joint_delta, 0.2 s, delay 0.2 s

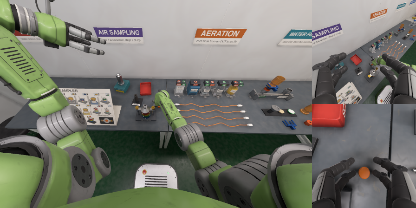R joints -21 5 63 15 11 -67 124, 639 -11 29, 43 6 -90, 14 -99 0, 44, tips 18 -30 146, 18 30 146, -18 29 147, -18 -29 147. L joints 34 17 95 47 133 -160 137, 517 251 595, 62 -54 -57, -66 -75 0, 85, tips 18 50 147, 18 -50 147, -18 -50 147, -18 50 147. Torso joints 748. Base. Camera 106 4 784, 57 2 -82, 3 -100 0

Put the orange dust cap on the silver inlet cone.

R500504489499497510498469t500514500i500486500m500485499r500513500 L500500499500499500500501t500500500i500500500m500500500r500501500 B500500500
